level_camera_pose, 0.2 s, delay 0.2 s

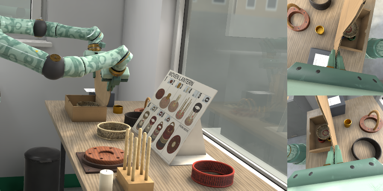R -115 373 1852, -21 75 63, 95 0 32, 2. L -207 372 2134, 13 91 -40, -95 -1 -32, 2. Base. Camera 535, 2 21 98, 100 -8 0
R471593713479575563595500532002 L448593783513591460405499468002 B500500500

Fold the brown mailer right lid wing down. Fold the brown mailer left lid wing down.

R470593713490576565599499516000 L447593783519591463412499453000
